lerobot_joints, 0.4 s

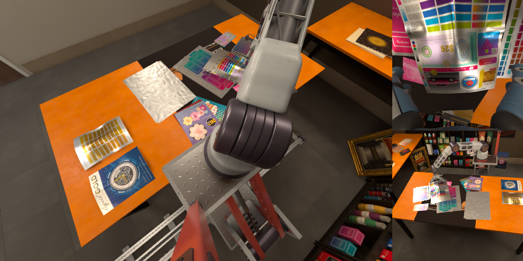R joints 57 69 62 0 49 13, 607 -603 101, 0 0 -100, 34 -94 0, 126, tips 19 -99 128, 18 100 130, -18 99 131, -18 -100 131. Torso joints 527. Base. Camera 190 156 725, 32 -23 -92, -59 -81 0
{"j1.pos": 56.8, "j2.pos": 69.3, "j3.pos": 62.0, "j4.pos": 0.1, "j5.pos": 48.6, "j6.pos": 13.4, "grip.pos": 100, "thumb_x.pos": 18.5, "thumb_y.pos": -99.4, "thumb_z.pos": 128.5, "index_x.pos": 18.4, "index_y.pos": 100.1, "index_z.pos": 130.4, "middle_x.pos": -18.4, "middle_y.pos": 99.4, "middle_z.pos": 130.5, "ring_x.pos": -18.4, "ring_y.pos": -99.5, "ring_z.pos": 130.6, "t1.pos": 527.4, "forward.pos": 0.0, "left.pos": 0.0, "turn_left.pos": 0.0}

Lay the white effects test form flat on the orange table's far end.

{"j1.pos": 54.3, "j2.pos": 70.6, "j3.pos": 59.5, "j4.pos": 0.1, "j5.pos": 49.8, "j6.pos": 14.9, "grip.pos": 100, "thumb_x.pos": 18.5, "thumb_y.pos": -101.5, "thumb_z.pos": 126.6, "index_x.pos": 18.4, "index_y.pos": 102.6, "index_z.pos": 128.6, "middle_x.pos": -18.4, "middle_y.pos": 101.9, "middle_z.pos": 128.5, "ring_x.pos": -18.4, "ring_y.pos": -102.0, "ring_z.pos": 128.6, "t1.pos": 527.4, "forward.pos": 0.0, "left.pos": 0.1, "turn_left.pos": 0.0}
